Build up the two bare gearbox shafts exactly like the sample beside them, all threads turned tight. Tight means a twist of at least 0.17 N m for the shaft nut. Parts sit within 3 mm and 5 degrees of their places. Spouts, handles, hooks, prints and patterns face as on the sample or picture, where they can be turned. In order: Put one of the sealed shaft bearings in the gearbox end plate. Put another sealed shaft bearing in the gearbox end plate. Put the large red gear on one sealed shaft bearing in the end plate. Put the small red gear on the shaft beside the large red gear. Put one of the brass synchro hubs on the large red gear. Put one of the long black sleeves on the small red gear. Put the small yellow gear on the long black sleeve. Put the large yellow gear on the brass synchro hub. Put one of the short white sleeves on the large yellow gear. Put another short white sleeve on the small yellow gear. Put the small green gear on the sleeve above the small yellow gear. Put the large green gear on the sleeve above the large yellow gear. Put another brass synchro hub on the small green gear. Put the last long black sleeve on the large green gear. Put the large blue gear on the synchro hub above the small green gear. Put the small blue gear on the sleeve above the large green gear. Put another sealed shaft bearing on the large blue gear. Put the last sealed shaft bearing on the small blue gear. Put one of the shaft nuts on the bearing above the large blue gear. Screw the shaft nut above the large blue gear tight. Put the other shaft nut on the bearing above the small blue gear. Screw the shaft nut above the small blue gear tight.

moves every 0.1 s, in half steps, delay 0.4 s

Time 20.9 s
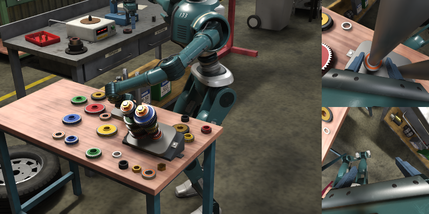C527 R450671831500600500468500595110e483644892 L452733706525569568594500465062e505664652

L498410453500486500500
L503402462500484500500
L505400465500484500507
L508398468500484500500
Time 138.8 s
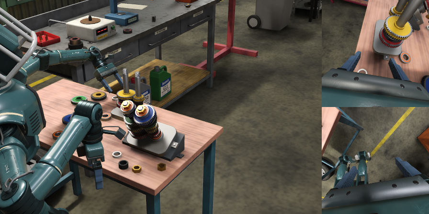C527 R445691510500600500532500405110e411664448 L436724735559569459443499418072e352673705

L494506515500492500500
L498504507500494500500
L498504504
hold
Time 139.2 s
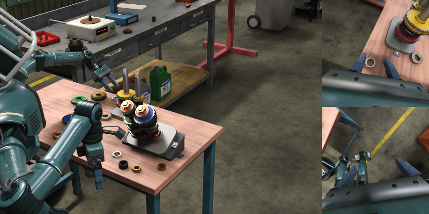C527 R445691510500600500532500405110e411664448 L432729745566570471460500408052e348674705

L500500500
hold
hold
L506512498
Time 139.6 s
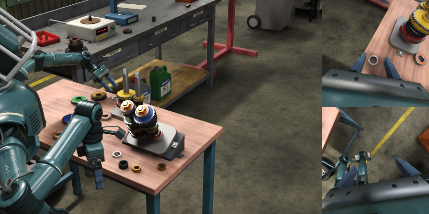C527 R445691510500600500532500405110e411664448 L432730746567569474464499407052e348674705

L512526493
L514542491e522510498
L512550493
L507542497
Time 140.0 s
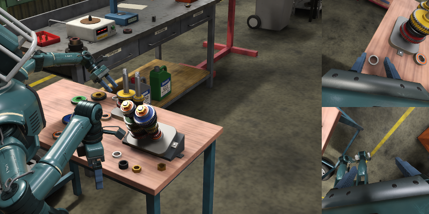C527 R445691510500600500532500405110e411664448 L432730746567569474464500407052e348674705

L503530497
L500514500
L500506500
hold
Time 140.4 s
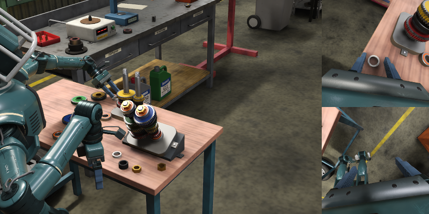C527 R445691510500600500532500405110e411664448 L435739745567569473463499407052e353678704

L500500500502500499480
hold
hold
hold
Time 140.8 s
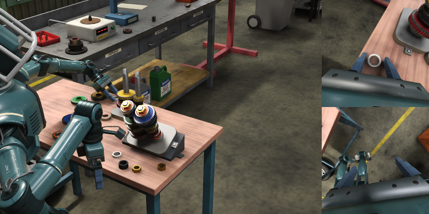C527 R445691510500600500532500405110e411664448 L435742745567569473464500407052e354679704

hold
hold
L500500500500500500493
L500500500500500500504
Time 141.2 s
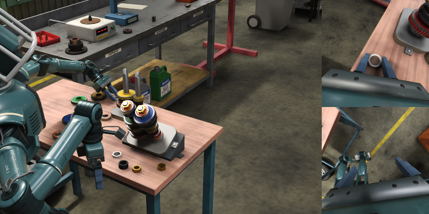C527 R445691510500600500532500405110e411664448 L435742745567569474464500407036e353679704

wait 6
L501500502
hold
hold
hold
L500484500
L502464499
L505436491500502500500
L511416478500504500500
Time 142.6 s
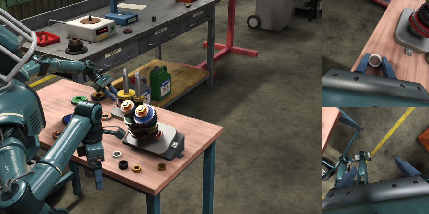C527 R445691510500600500532500405110e411664448 L435742745567569474464500407036e353679704

L515404465498506501500
L521404452498508501500
L523406446500510500500
L524408444499510498500
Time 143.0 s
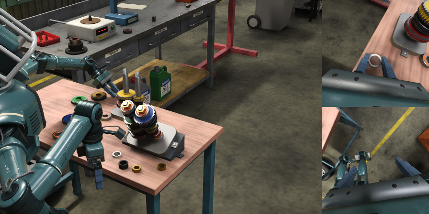C527 R445691510500600500532500405110e411664448 L436734744567569474463500407036e350675705

L523408446499510498500
L524408447499512498500
L524406447500512500500
L524408444500510500500e517468499
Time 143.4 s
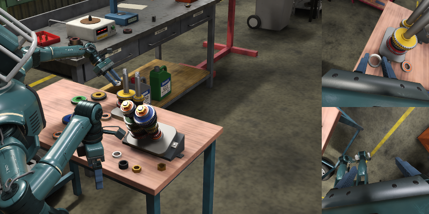C527 R445691510500600500532500405110e411664448 L439714735565570470458500409036e344668705

L528414439500510500500
L528424436499512498500
L528458439497512500500
L523490446500510500500
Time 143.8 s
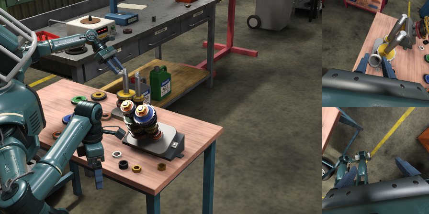C527 R445691510500600500532500405110e411664448 L445691722562570465450500413036e345661705

L517508461500508500500
L510510477
L504508489
L501506494500502500500
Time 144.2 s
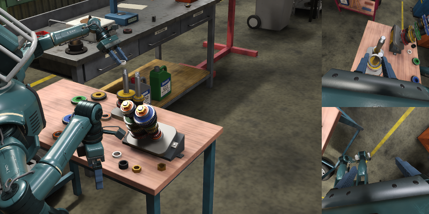C527 R445691510500600500532500405110e411664448 L450678708559570459443500418036e350658705

hold
hold
hold
L503508500
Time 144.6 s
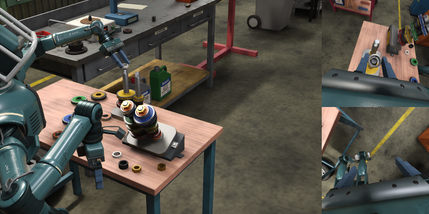C527 R445691510500600500532500405110e411664448 L452680704558570458441500419036e350658705

L503518500
L500526500
L500530500
L500530500
L498534501
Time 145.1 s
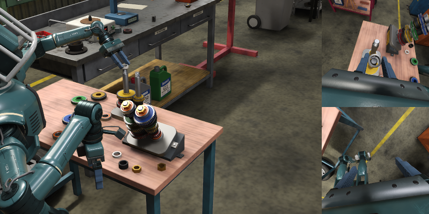C527 R445691510500600500532500405110e411664448 L453682704558570457441500420036e350659705

L498544501
L498558501
L498572501
L498578501
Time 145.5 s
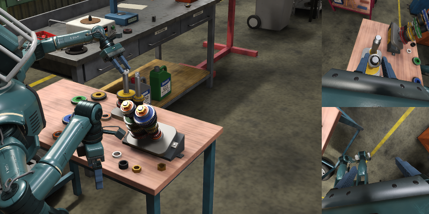C527 R445691510500600500532500405110e411664448 L453687703558570457441500420036e350660705

L498568501
L497552500
L497534500
L497522500e501498502
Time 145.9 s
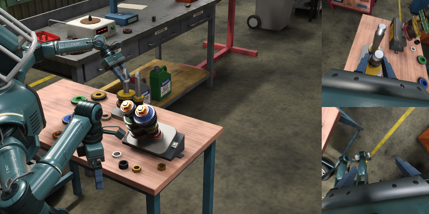C527 R445691510500600500532500405110e411664448 L453702703558569457440500420036e349665705

L497510500
hold
hold
hold
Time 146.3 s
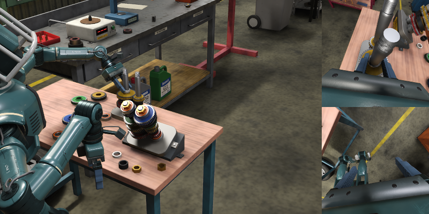C527 R445691510500600500532500405110e411663448 L453712703558569457441500419036e349667705

L497504500500500503510
L497502500500500503509
L500496500
L498496501
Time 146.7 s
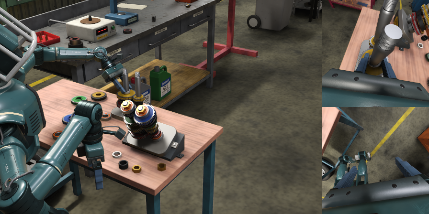C527 R445691510500600500532500405110e411663448 L453712703559569457441501419036e349667705

L489494509
L476490514
L450480512
L427472502500498500500
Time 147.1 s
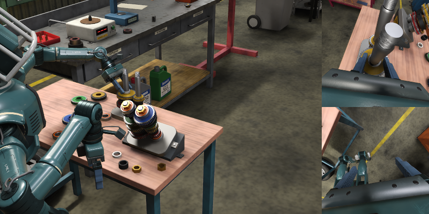C527 R445691510500600500532500405110e411663448 L452712704558570457441500419045e349666705

L425468471
L433472436499498498500
L446480415500498500500
L459488405500498500506
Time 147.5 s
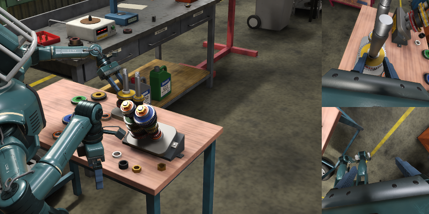C527 R445691510500600500532500405110e411663448 L442708706558570458441500419045e339666705

L478502397498498501500
L493516395497498500500
L507524397499498498500
L515532401500498500500
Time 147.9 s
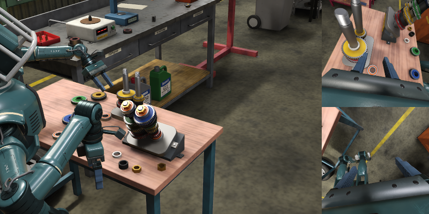C527 R445691510500600500532500405110e411663448 L430704689559570460443501418047e323666703

L523536401498498501500
L524538403
Re500502500 L524538403e571502512
L524536403e582500509
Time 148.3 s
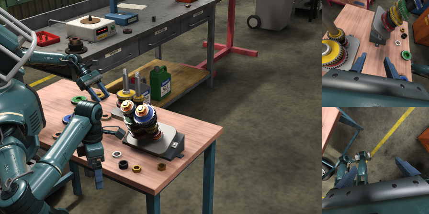C527 R445691510500600500532500405110e411663448 L431709667560570461445501416051e324666703

L526536405500498500500
L524538406
L524538406498498501500
L524536411
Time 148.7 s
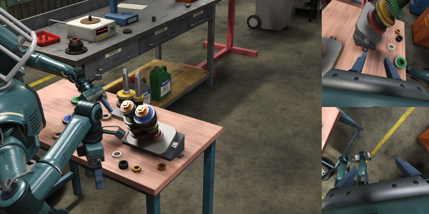C527 R445691510500600500532500405110e411664448 L437717646560570461446500416051e339667705

L521530427500496500500
L516522446e562528478
L511514466e540514486
L506510479
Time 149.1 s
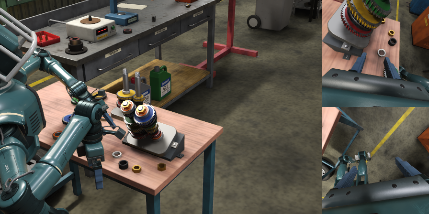C527 R445691510500600500532500405110e411664448 L442725626561570462447500415051e361673703

L503506487
L501502494
hold
L500500500
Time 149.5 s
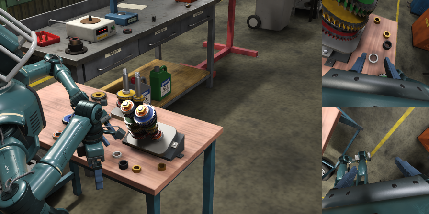C527 R445691510500600500532500405110e411664448 L445729617561570463448500414051e369677700

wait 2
L509512498
L517526499
L519542498
L519548498
L510542497
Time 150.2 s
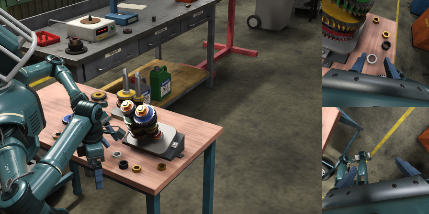C527 R445691510500600500532500405110e411664448 L445730616562570463448500414051e372679699

L503530500e503512495
L500516500
hold
hold
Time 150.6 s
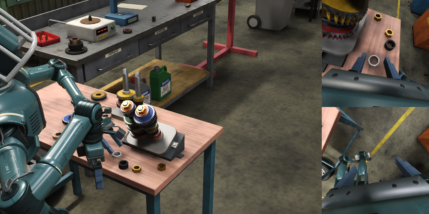C527 R445691510500600500532500405110e411664448 L449739616561570463448500414051e374684697

L500500500500500500481
hold
hold
hold
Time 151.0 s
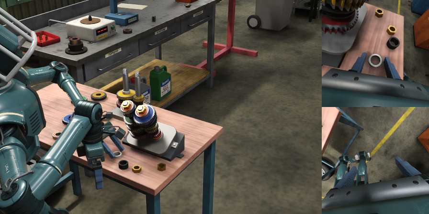C527 R445691510500600500532500405110e411664448 L449742615562570463448500414051e375685696

hold
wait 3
L500500500500500500492
hold
hold
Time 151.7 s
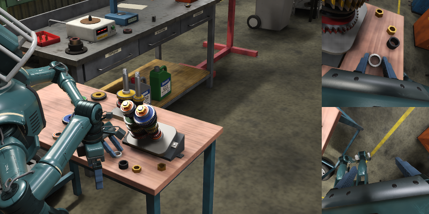C527 R445691510500600500532500405110e411664448 L449742615561570463448500414037e375685696

L500484500500500500504
L501466504500498500500
L503440516500492500500
L504424530500484500500
L503424549500474500500e477458516
L506434562500466500500
L507440569500462500500
